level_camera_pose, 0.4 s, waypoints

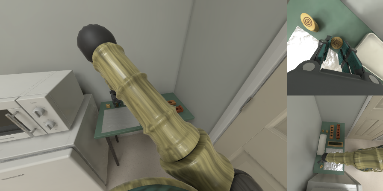R -264 620 723, -17 95 25, 83 0 56, 31. Head -31 35. Camera 1377, 0 58 82, 100 0 0
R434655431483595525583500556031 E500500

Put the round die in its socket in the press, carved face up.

R434651431483595525583500556022 E501500
